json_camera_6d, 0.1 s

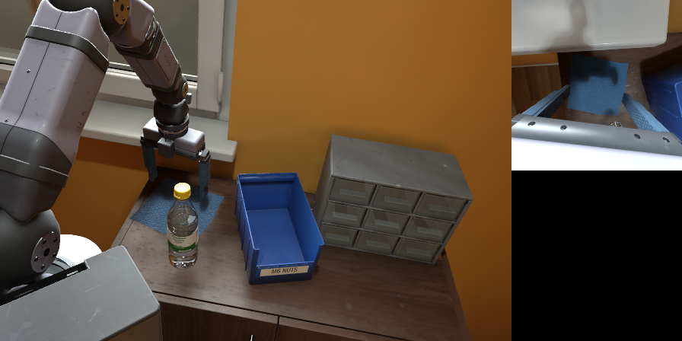R -190 32 979, -7 72 69, 93 29 -21, 128. Camera 738, 10 -78 -62
{"arm": {"position": [-0.190, 0.032, 0.979], "rotation": [0.352, -0.629, 0.693, 0.933, 0.292, -0.208], "gripper": 0.128}}

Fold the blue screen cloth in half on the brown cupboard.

{"arm": {"position": [-0.190, 0.031, 0.979], "rotation": [0.352, -0.629, 0.693, 0.933, 0.292, -0.208], "gripper": 0.088}}
